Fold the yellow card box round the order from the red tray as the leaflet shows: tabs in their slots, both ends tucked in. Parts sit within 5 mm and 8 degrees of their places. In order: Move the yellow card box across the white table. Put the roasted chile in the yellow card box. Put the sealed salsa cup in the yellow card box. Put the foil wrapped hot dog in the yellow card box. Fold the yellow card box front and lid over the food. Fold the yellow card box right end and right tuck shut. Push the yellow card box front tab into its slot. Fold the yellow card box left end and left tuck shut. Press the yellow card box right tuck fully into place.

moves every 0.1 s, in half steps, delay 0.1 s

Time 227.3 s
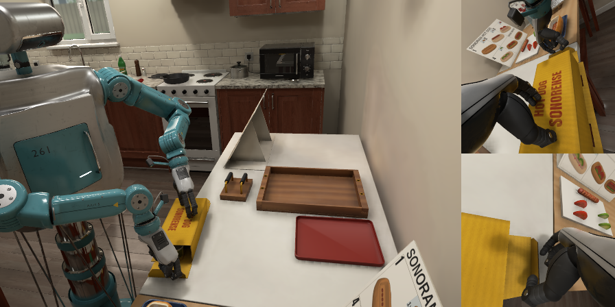C525 R445663419476594524567534434028t516517607i516577608m506543574e371595401 L455651473500600500453500588062t514492624i521414625m504417625e441597568

Lt501494500i500502500
R502504500498502500500 Lt502491500i500505500m500501500
R504508500494504497500 Lt502489500i500506500
R504512502491506491500 Lt502490500i500505500
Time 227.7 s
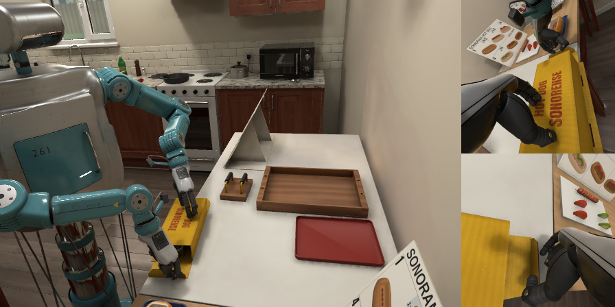C525 R445663419476594523566533433028t516517607i516577608m506543574e371595401 L455651473500600499453501588062t514492624i521414625m504417625e441597568

R503518506486510486500 Lt501491500
R503520506482512484500 Lt501492500i500504500
R503520506484512484500e497512508 Lt501493500m500500501
R502518504486510486500 Li500503500
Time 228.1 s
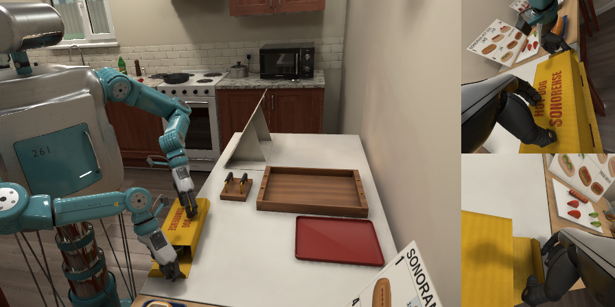C525 R445666419486598515564521426028t516517607i516577608m506543574e370597402 L455651473500600499453501588062t514493624i521414625m504418625e441597568

R502520502489506489500 Lt501494500
R501520506491502495500 Lt501495500i500502500m500499500
R501520512496500498500
R500518514 Lt501496500i500501500
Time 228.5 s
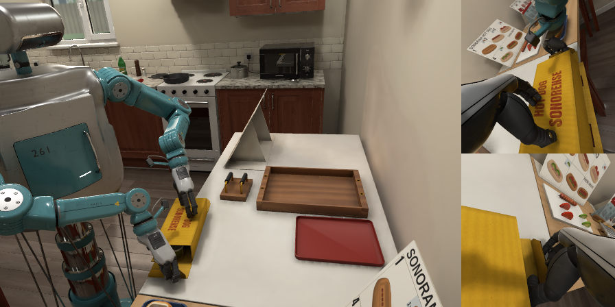C525 R446668420495600507562508422028t516517607i516577608m506543571e370599404 L455651473500600499453501588062t514493624i521414625m504417625e441597568

R500514514 Lt501497501m500499501
R504502514m500501502
R503502510
R503500508502500502500i500499500
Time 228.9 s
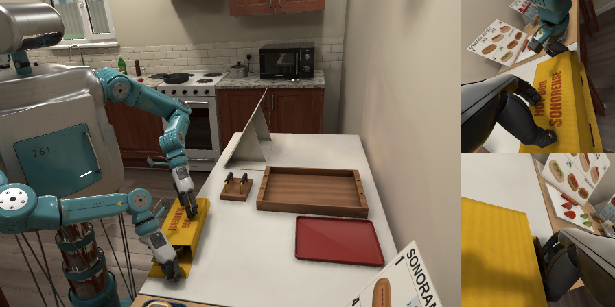C525 R446670422495600506561508422029t516517607i516578608m506544575e370600406 L455651473500600500453501588062t514493624i521414625m504417624e441597568

R503492506507500505500
R504484504511498509500m500499500 Lt501495500i500502500
R504478504516496514500i500497499m500499499
R505474505520494520500 Lt501494500
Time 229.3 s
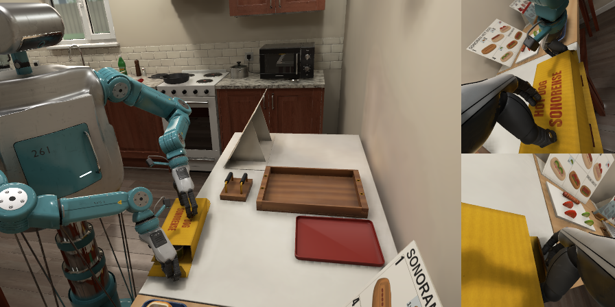C525 R446668423491599511561515422029t516517607i516579608m506544576e371598405 L455651473500600500453500588062t514493624i521414625m504417624e441597568

R505472505525492523500i501496499 Lt501495501m500499501
R505472507529492525500
R508470513529494525500i501495499e529462509 Lt501496501i500501501
R510468517527494525500e534456518
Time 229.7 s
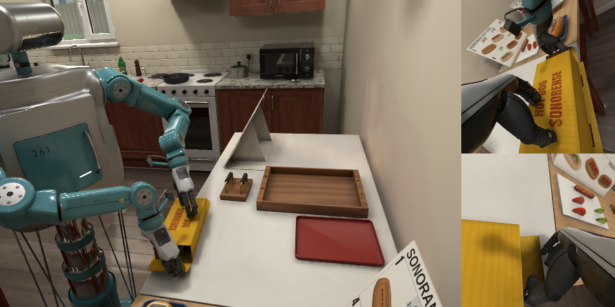C525 R446662423475593528560538429029t516517607i516579608m506543575e375593405 L455651473500600500453500588062t514493624i521414625m504418624e441597568

R513468523520486520500i501495499e530464529 Lt501494500i500502501
R511474525514476512500 Lt502491500i500504500m500500501
R508486515504468504500 Lt502489500i500505500m500501500
R504498504500464498500
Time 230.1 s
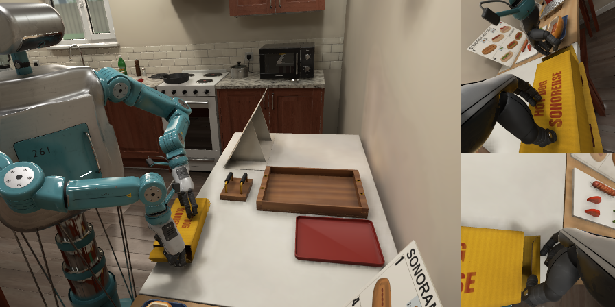C525 R447656428461585535562553442026t516517607i517574606m506543575e380587410 L455651473500600499453501588061t514492624i521415626m504417625e441597568

R504502498495464493500i500501501 Lt502491500m500501500
R504504496493470489500 Lt502492500i500504500
R502506498487480479500i499502501 Li500503500
R500510500485490472500i499503501 Lt501493500m500500501
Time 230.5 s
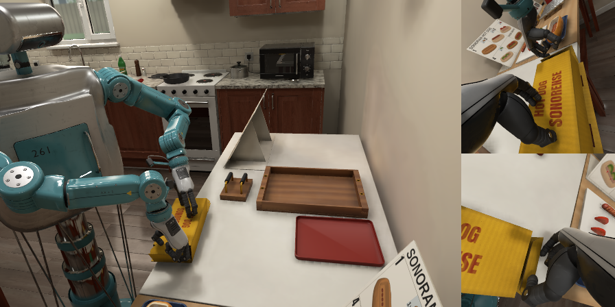C525 R447656426460589522578545456027t516517607i516574607m506543575e377589405 L455651473500600499453501589061t514492624i521415625m504417625e441597568

R498510500486496467500 Lt501494500i500502500
R498510502486498469500 Lt501495500
R498508502489498477500i500501500 Li500501500m500499500
R500508502492498485500 Lt501496500
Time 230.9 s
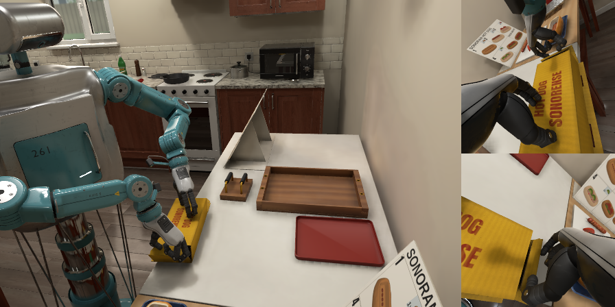C525 R447658426481598510587522455028t516517607i516577608m506543575e371594398 L455651473500600499453501589061t514493624i521415625m504418625e441597568

R502506500497498492500i500500499
Lm500499501
Lt501497501
hold
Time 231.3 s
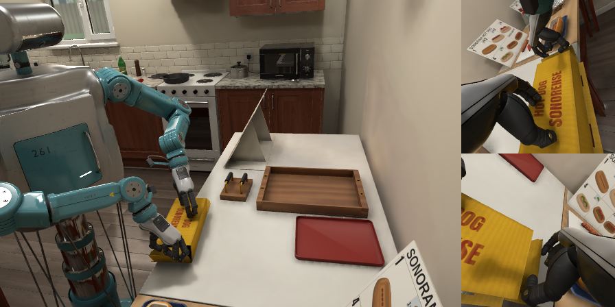C525 R447659426486599507588516455028t516517607i516578607m506543575e369594397 L455651473500600499453501588062t514493624i521415625m504417624e441597568

Li500500501
R502500504498496500500
R505500505498492498500i500499500
R505500509497486494500 Lt501495500i500501500
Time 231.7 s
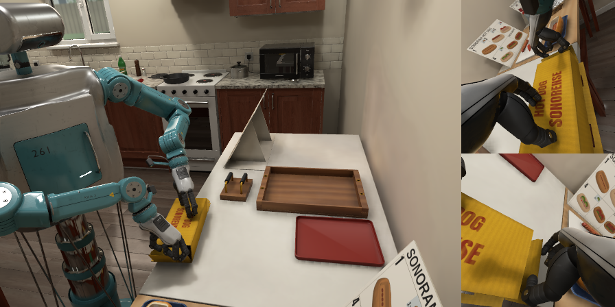C525 R447658426485599506589516457028t516517607i516578607m506543575e370594397 L455651473500600499453501588061t514493624i521415626m504418625e441597568

R503500512497482492500 Lt502493500i500503500m500500501
R501500512497482494500 Lt502492500i500504500m500501500
R503500508500486496500 Lt502493500i500503500m500500501
R503500506500490502500 Lt501494500i500502500m500499500
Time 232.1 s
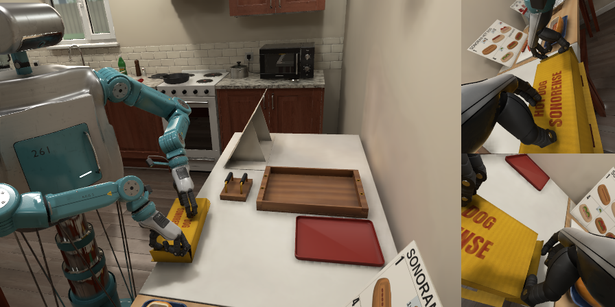C525 R447658429489599503594511467028t517517607i516577607m506543575e368594396 L455651473500600499453501589061t514493624i521415626m504418625e441597568

R502500504503492512500t498500500 Lt501495500i500501500
R504498504505492522500t497500500
R506496503507492527500i500499500 Lt501496501
R507494509507492529500t499500500 Li500501500
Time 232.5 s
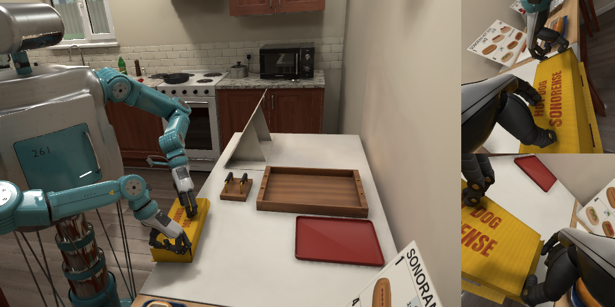C525 R447657429479598505594521472028t515517607i516577607m506543575e372591399 L455651473500600499453501588062t514493624i521415625m504417625e441597568

R508494513507496529500t501500500 Lt501497501
R506496517507498523500i500499500
R505498524506498515500 Lt502496500
R505500526503496508500 Lt502495500
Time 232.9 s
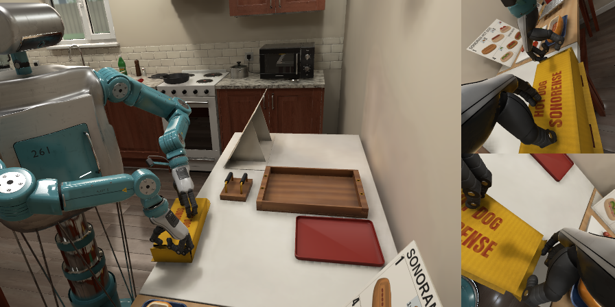C525 R447655430462592510588539475029t516517607i516578608m506543575e378588405 L455651473500600500453500588062t513493624i521416625m504418624e441597568

R505502526502496504500 Lt502494500i500501500
Ri500497500 Lt502494501
L499528506t502494501i501499501
Ri501497500 Li501498501
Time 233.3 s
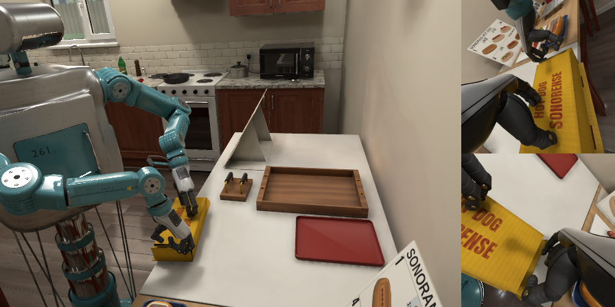C525 R448655431460591510587542474029t516517607i516578608m506543575e379588407 L455651474500600499453501588062t513495624i520417625m504418624e441597568

R501502508 Lm500498501
R501500490502496504500i501497500 Lt502491500i501499500
R498496468502494504500e498488480 Lt502490500i501500500m500500501
R494488448500490502500 Lt502490500
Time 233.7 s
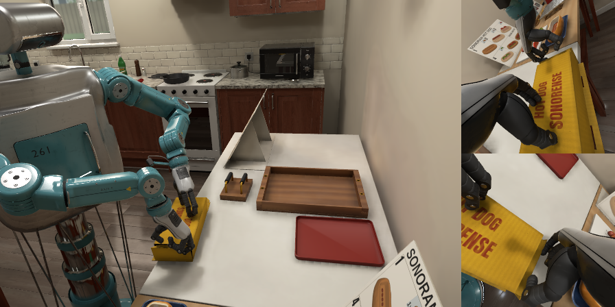C525 R448655430459591511587542476028t516517607i516577608m506543575e378588407 L455651474500600499453501588063t513495624i520417625m504417625e441597568

R491480445499482494500
R488474451499474488500i499501500 Lt502492500
R486478467496468486500i499502500 Li501500500
R486488487496466484500 Lt502493501m500500501
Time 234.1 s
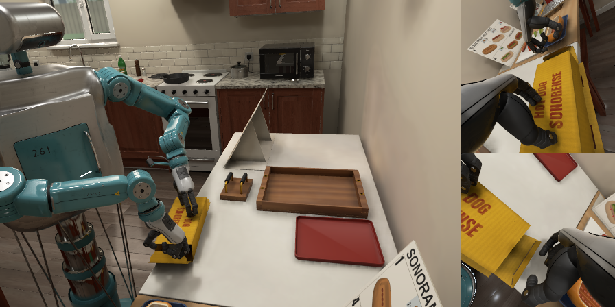C525 R445651420462592506591539486027t516517607i517575608m506543575e374586396 L455651474501600499453501588063t514495624i520417625m504417625e441597568

R488496501496464484500 L498524504i501499501
R487500506496464486500 L500516500502500502500t501494501i501498501m500499501
R487502508496466486500 L505512491502502502500t501493500i500499500
R487502508496466486500 L512512480500506502500t501491500i500501500m499500500
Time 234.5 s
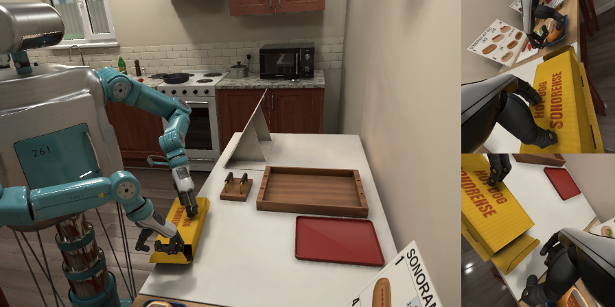C525 R442649418473596493596528510028t516517607i516577608m506543575e367586388 L455651474501600500453501588062t514494624i521418625m504417625e441597568

R487500506496466486500 L515512474500508500500m500499500
R487500506496466486500 L517512472502508500500t501494500
R485502506496466486500e477498477 L519512470500508500500t501495500i500497500m500498500
R485502506496466486500e479496476 L519512470500510500500t501497500
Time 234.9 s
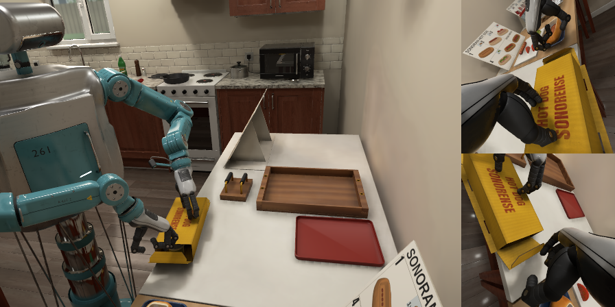C525 R439649420488598484592517536028t516517607i516577608m506543575e361587382 L458651468500600500458500591055t515491624i521423625m504419625e444600562

R487500506496466486500 L517512472500510500500t500497500
R487502506496466486500 L519510472500508500500i501495501m500498501
R486502504496466484500 L519510472500508500500t499497500
R484502504496466484500 L517512472500508500500
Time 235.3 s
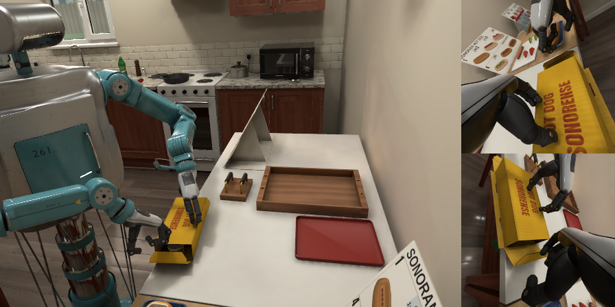C525 R437649421503598479581510557028t516517607i516577608m506543575e356587378 L461650462500600500465500594058t516492624i521421625m504417625e447602556

R484502504496466486500 L512512478i500495500
R487502506496466486500 L507512489502502500500
R486502504496466486500 Lt500497500
R486502504496464486500
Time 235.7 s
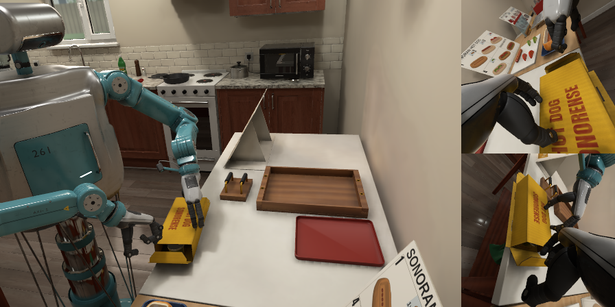C525 R434649423519596479565504576028t516517607i516577608m506543575e351586375 L463651459500600500468500595059t515493624i521422625m504416625e448603554

R486502504496464484500
R486502504496466484500
R486502504496468486500
R486502502496468486500
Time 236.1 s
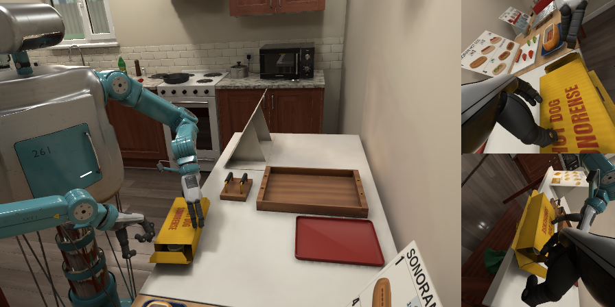C525 R432649424533592482547501588028t516517607i516577608m506543575e349585372 L463651459500600500468500595059t515493624i521422625m504416625e448603554

R490502501497470488500e495482491
R492502501497478490500e499484492
R496500500497486494500e500492496
hold
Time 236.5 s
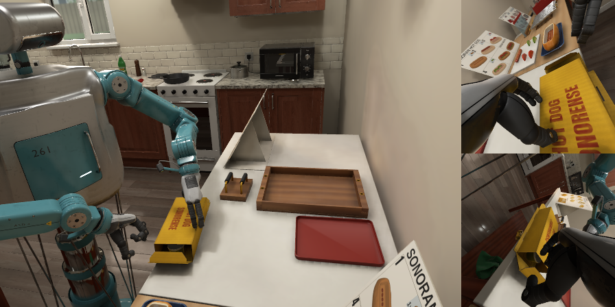C525 R430649424545588487528500596028t516517607i516577608m506543575e347582370 L463651458500600500468500595060t515493624i521422625m504416625e448603554

R502500500
hold
hold
Le490510499
Le471530493
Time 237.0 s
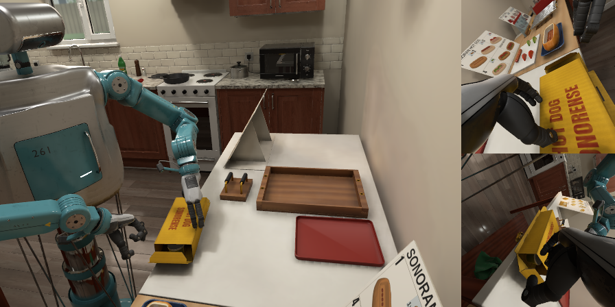C525 R429649424546588488525501597028t516517607i516577608m506543575e347582370 L463651459500600500468500595059t515493624i521422625m504416625e448603554

Le454548487
Le445556480
L502510500e443556475
Le440554471
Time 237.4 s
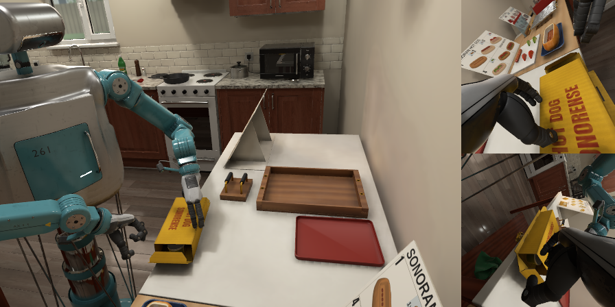C525 R429649425546588488525501597028t516517607i516577608m506543575e347582370 L463651458500600500468500595060t515493624i521421625m504416625e441611551

Le437550465
Le435548459
R500502504 L500506500e441542457
R499512524500496500500 L500488502e468524472
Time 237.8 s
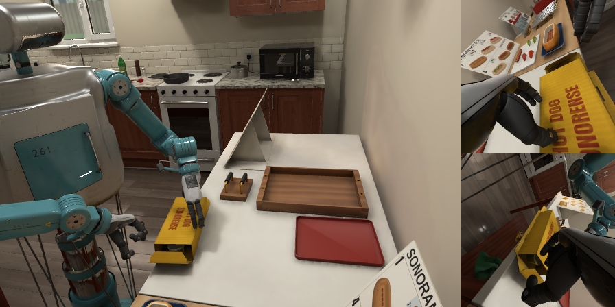C525 R429649424546588488525501597028t516517607i516577608m506543575e347582370 L463651458500600500468500595060t516493624i521421625m504416625e428621545

R496524551500492500500 L499466506498502500500e495504493
R491534578500490500500 L487458530490508497500i500498500e490490535
R489540596500488500500 L472466554481516496500e467482574
R492534584500488500500 L470482556481516496500
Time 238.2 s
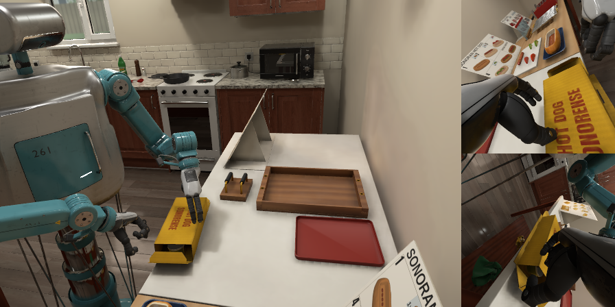C525 R429653434546588490521501598028t516517607i516577608m506543575e351586374 L462645461500600497470503595059t515490624i521417625m504416625e424623544

R497516543 L485494530
L497500506496502500500
hold
hold
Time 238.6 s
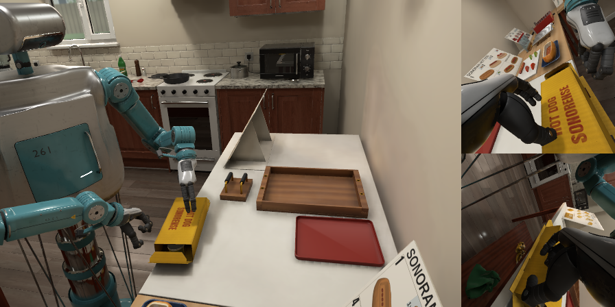C525 R428658445547588492515501599028t516517607i516577608m506543575e354591379 L459643468501599488477512597059t515490624i521416625m504416625e419620554

hold
R498512530500496500500 L489498523492506499500
R497524561502494500500 L476498549483514496500
R504530588500494500500 L466498568477518495500
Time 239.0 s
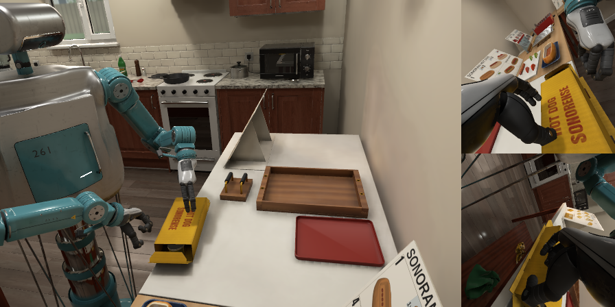C525 R428658447547588493514500599028t516517607i516577608m506543575e355592380 L458642469501599486479514597059t515490624i521416625m504416625e417619557

R516532599500494500500 L463498575475520495500e424452573
R526532600 L463498575473520495500e422452559
R529528593e525548590 L466500568475520497500e431458544
R523520576e508548582 L474500555479516496500
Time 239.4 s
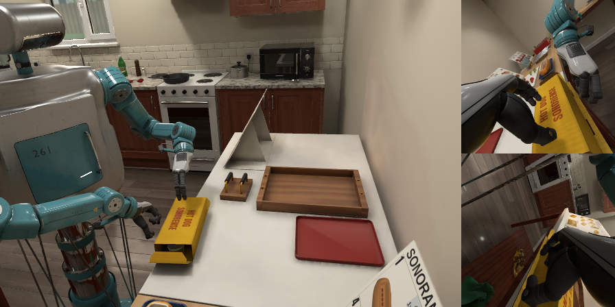C525 R432665467547588495510500599028t516517607i516577608m506543575e363600395 L451642484501595468493532594059t515490624i521416625m504416625e402610573

R516514552e499538563 L482500538486510498500
R509508527 L490500519494506499500
L497500506498502500500
hold
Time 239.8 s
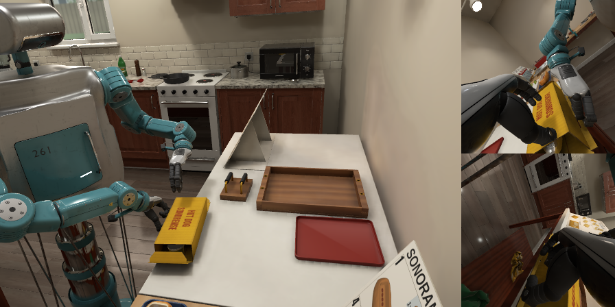C525 R436668479547588495510500599028t516517607i516577608m506543575e365607408 L447641492500590457502543590059t515490624i521416625m504416625e394606576

hold
hold
hold
R500502498 L498500498
L496500498
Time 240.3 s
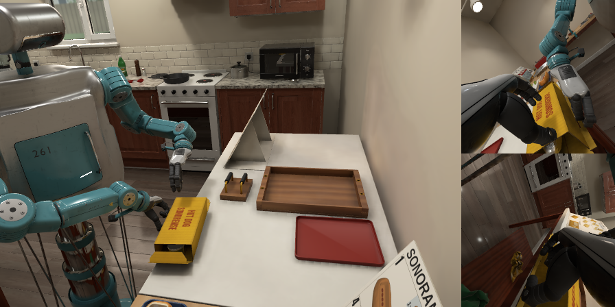C525 R436668479547588495510500599028t516517607i516577608m506543575e365607408 L447641492499590457502543590059t515490624i521416625m504416625e393606576

R498500498
hold
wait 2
Lt500501500i500499500
Lt499506501i498493501m500511496
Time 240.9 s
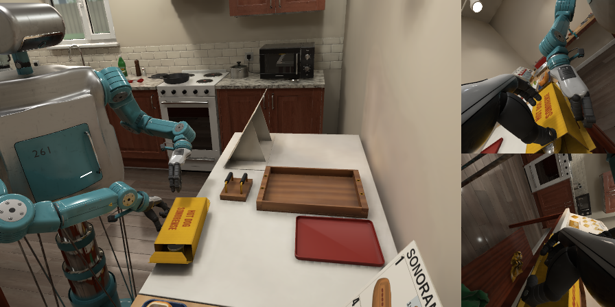C525 R435668479547588495510500599028t516517607i516577608m506543575e364607407 L446641492499590457501543590059t515490624i521416625m504416625e393605576

Lt499513501i496488501m501530480
Lt500518499i495483499m502536462
Lt501515498i496488498m502525460
Li498492498m501510475
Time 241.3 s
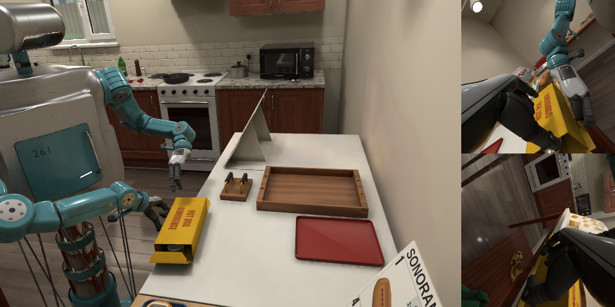C525 R435668479547588495510500599028t516517607i516577608m506543575e364607407 L446641492499590457501543590066t515506624i517399625m505451595e393606576

Lt500504499
Lm500501494
Lm500500495
L500504500t500495501i500507501
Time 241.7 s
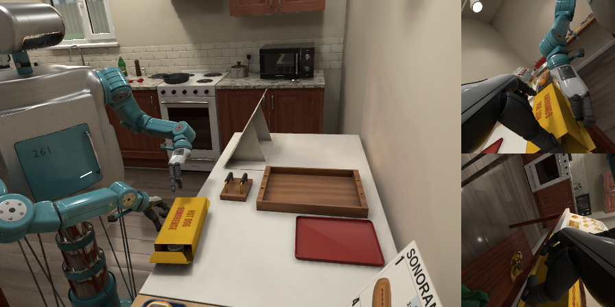C525 R435668479547588495510500599028t516517607i516577608m506543575e364607407 L446641492499590457501543590071t515512623i516395624m506457577e393606576

L500508500t500489501i500512501
L500510500t500488501i500512500
L500510500t500489499i500507498
L500510500t500490493i500508489
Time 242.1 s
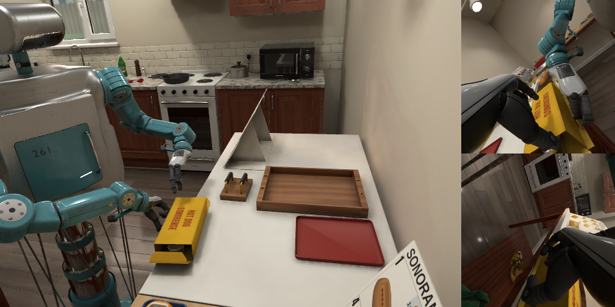C525 R435668479547588495510500599028t516517607i516577608m506543575e364607407 L446643492499590457501543590051t515499624i516410625m506456574e393606576

L502512500t500488486i500512483
L502512500t500489484i500510485
L500510500t500495491i500503492
L500510500i500499500
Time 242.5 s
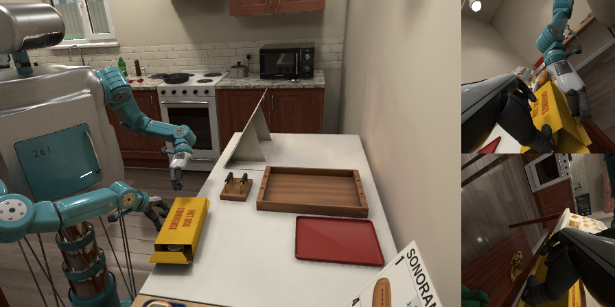C525 R435668479547588495510500599028t516517607i516577608m506543575e364607407 L446645492499590457501543590031t516485609i516423608m506456574e393607575

L500512500t500495498i500503499m500500499
L500510500t500498498i500501499m501500500
L500508500502500500500t500498500i500502499
L500508500t500501499i500499500m500500501
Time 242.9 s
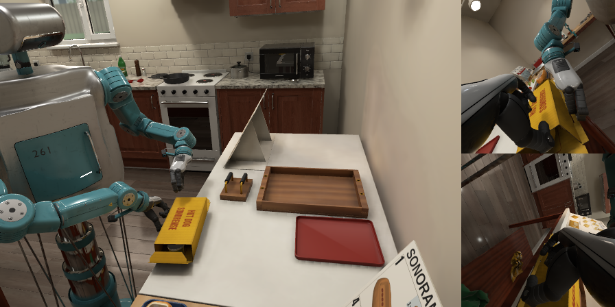C525 R435668479547588495510500599028t516517607i516577608m506543575e364607407 L446647492499590457502543590027t516483607i516424607m507456574e393607575

L500508500
L500508500
L500508500
L500508500
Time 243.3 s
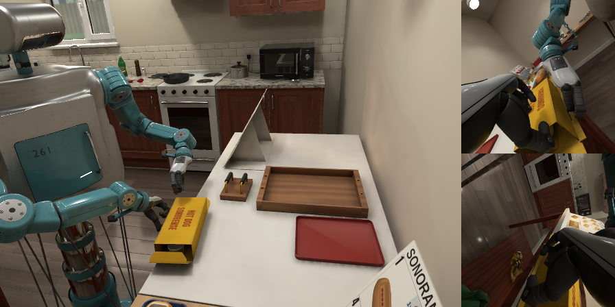C525 R435668479547588495510500599028t516517607i516577608m506543575e364607407 L446649492499591458502542591028t516483607i516423607m506456575e393608574

L502508500
L502508500
L500508500
L498512498
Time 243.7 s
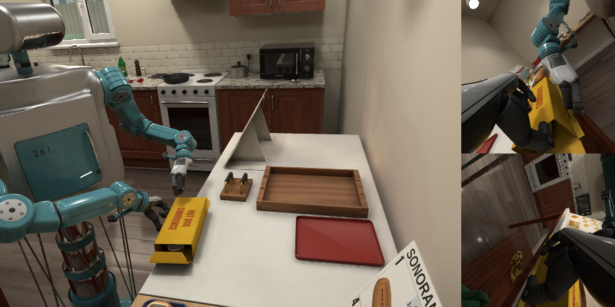C525 R435668479547588495510500599028t516517607i516577608m506543575e364607407 L446651492499591458502542591028t516483607i516423607m506456575e393608574

L500520498
L500524500
L500526500
L500520498
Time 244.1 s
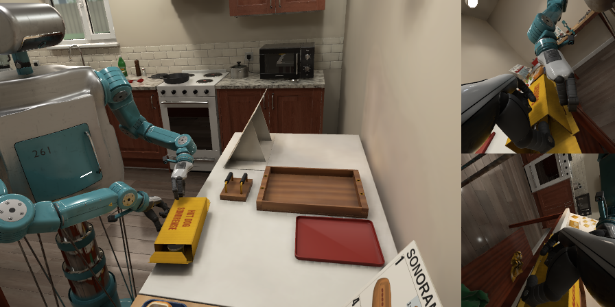C525 R435668479547588495510500599028t516517607i516577608m506543575e364607407 L446656492499591458502542591028t516483607i516423607m506456575e392610572

hold
L500502500
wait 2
R506500499 L499500490
R512500501e501506512 L498500480
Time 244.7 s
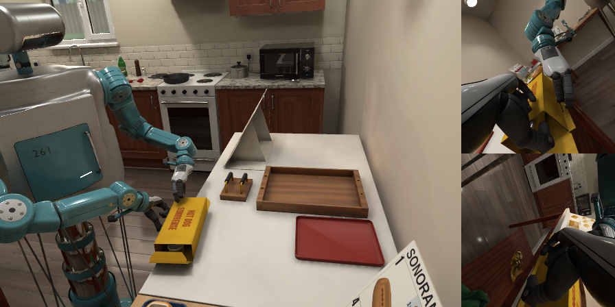C525 R435669479547588495510500599028t516517607i516577608m506543575e365607408 L446657492499591458502542591028t516483607i516423607m506456575e392610572

R516500500e500508516 L499498476
R514500500e500506516 L499498476
R510500501e501504510 L497500474
R504500500500502500500 L497500476
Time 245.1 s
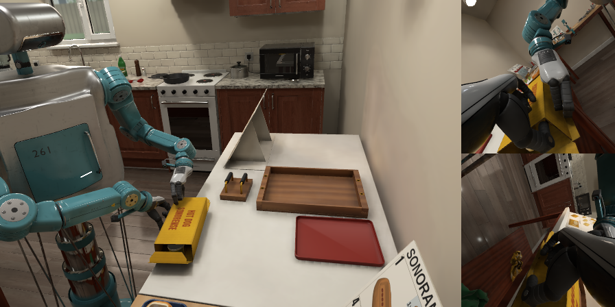C525 R438668479547588495510500599028t516517607i516577608m506543575e365608410 L446657486499591458502542591028t516483607i516423607m506456575e394612570

R504500496 L502500482500502500500
R507500489498504500500e496504502 L508500485500504500500
R512502484500506500500e494504503 L514500484500506500500
R514502480500506502500m500500499e498502498 L516500480500508500500
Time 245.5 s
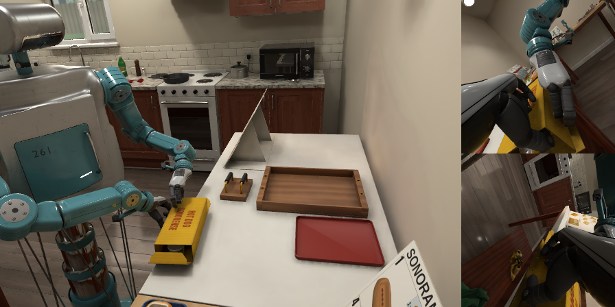C525 R440668477547588494512500599028t516517607i516577608m506543575e364609411 L447657483499591458503542591028t516483607i516423607m506456575e397614568

R516500478500508500500 L517500476500508500500
R517500476500508500500 L519500474500508500500
R518500478500508500500 L519500474500508500500
R518500478500508500500 L519500474500508500500
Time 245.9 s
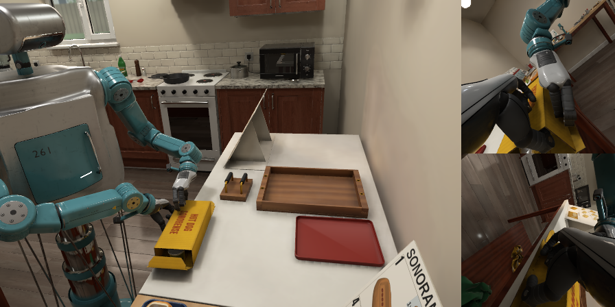C525 R442669473546588492517500599028t516517607i516577608m506543574e364609410 L450657478496591458508542590028t516483607i516423607m506456575e403616566

R518500478500508500500 L519500474500508500500
R518500478500508500500 L517500476500506500500
R516500480500506500500 L516500478500506500500
R512500484500506500500 L512500482500506500500
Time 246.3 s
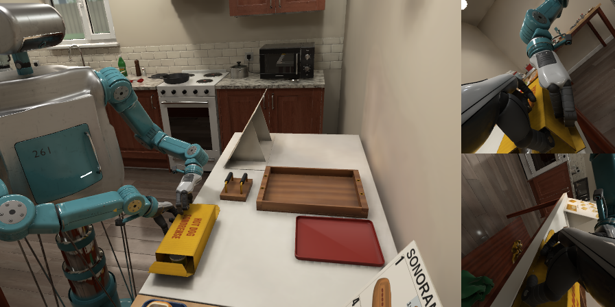C525 R446669467545589489523500597028t516517607i516577608m506543574e365608409 L454657472494591459513542590028t516483607i516423607m506456575e412618561

R507498491m500500501 L507500489t501500500
hold
hold
hold
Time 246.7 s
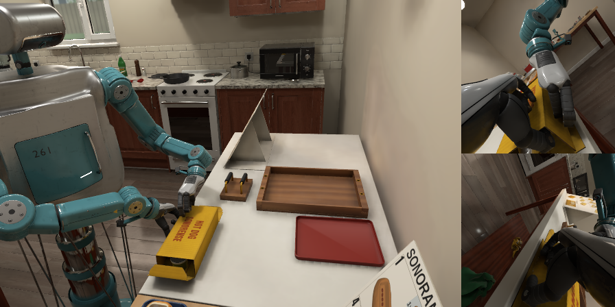C525 R447669466545589488525500597028t516517607i516577608m506543575e365608409 L455657470493591459515542590028t517483607i516423607m506456575e414619559

hold
R500502504497498494500 L500500500
R503502508496498486500m501501500 Lt499500500
R503500510496498482500
R503500510496498480500
